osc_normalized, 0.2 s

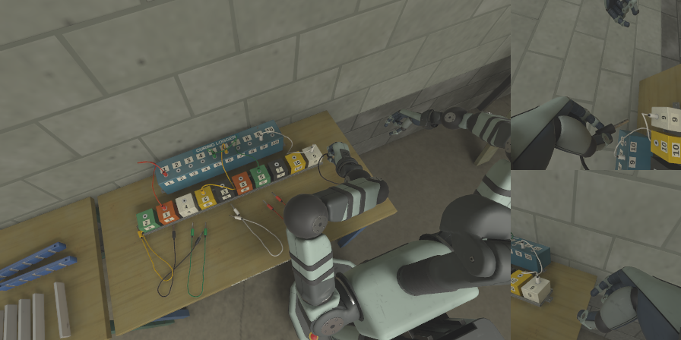R 506 -306 1074, 7 57 -82, 99 -14 -1, 15, tips 13 20 104, 12 59 106, 6 36 62, -8 34 55. L 475 -36 1112, 50 20 -84, -78 52 -34, 3, tips 15 -28 104, 14 -49 106, 6 -38 53, -9 -36 47. Base. Camera 116 325 1915, 45 -12 -89, -37 -93 -6

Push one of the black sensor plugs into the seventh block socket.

[0.000, 0.000, 0.000, 0.000, 0.000, 0.000, 0.62, 0.000, 0.000, 0.000, 0.000, 0.000, 0.000, 0.000, 0.000, 0.000, 0.000, 0.000, 0.000, 0.197, 0.152, -0.122, 0.162, 0.015, 0.037, 1.00, 0.000, 0.000, 0.000, 0.000, 0.000, 0.000, 0.000, 0.000, 0.000, 0.000, 0.000, 0.000, 0.000, 0.000, 0.000]
